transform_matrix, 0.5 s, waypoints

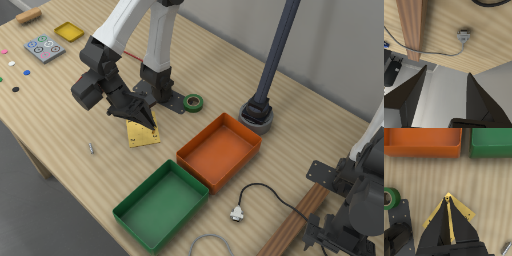R 221 -211 77, -7 45 -89, 100 6 -4, 7. L 324 305 126, 58 -2 -81, -2 100 -3, 75. Camera 660 209 856, -50 -33 -80, -54 84 -1
right matrix: -0.038 0.997 -0.068 0.221 0.893 0.064 0.446 -0.211 0.449 -0.044 -0.893 0.077; gripper: 0.007
left matrix: -0.812 -0.019 0.584 0.324 -0.034 0.999 -0.016 0.305 -0.583 -0.033 -0.812 0.126; gripper: 0.075

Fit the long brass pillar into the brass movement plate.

right matrix: -0.036 0.997 -0.074 0.219 0.897 0.065 0.436 -0.211 0.440 -0.051 -0.897 0.068; gripper: 0.000
